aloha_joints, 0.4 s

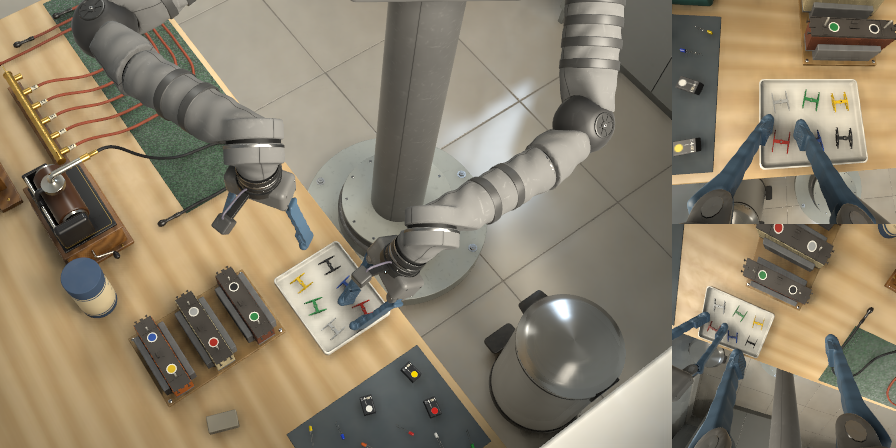R joints 69 57 -70 111 121 -119 114, 483 -296 931, 0 0 -100, -38 -92 0, 124. L joints 52 3 -63 72 74 -80 13, 586 -152 803, 20 -46 -87, -92 -40 0, 33. Camera 1076 -195 2090, -46 1 -89, 1 100 0
[0.907, 0.045, -1.107, 1.254, 1.290, -1.388, 0.219, 0.26, 1.209, 1.003, -1.214, 1.937, 2.112, -2.076, 1.988, 1.00]

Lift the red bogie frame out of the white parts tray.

[0.904, 0.044, -1.108, 1.251, 1.286, -1.382, 0.214, 0.18, 1.209, 1.003, -1.213, 1.937, 2.112, -2.076, 1.988, 1.00]
